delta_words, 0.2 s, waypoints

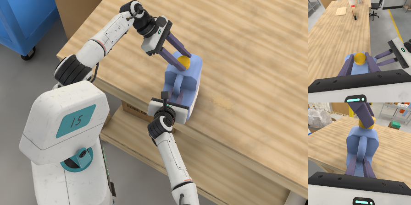R 61 1369 749, 24 57 78, 96 0 -29, 24. L 85 1250 809, 66 71 -26, -37 0 -93, 46. Camera 1552, -1 89 46, 100 1 0

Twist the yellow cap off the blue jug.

R right 0 tipaway 0 close 10 L right 2 away 2 tipaway 0 close 11
